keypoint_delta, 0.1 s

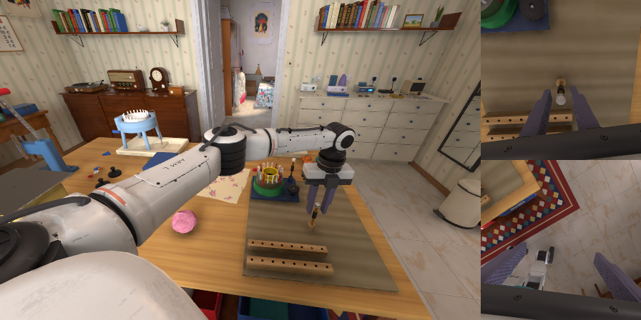R 434 187 -16, 0 100 0, 70 0 -72, 128. L 248 462 447, 0 100 0, 100 0 -1, 36. Base. Head 46 32. Camera 570, 0 52 85, 100 0 0

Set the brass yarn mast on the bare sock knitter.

R500500500 L500500500464500500536500499 B500500500 E499500
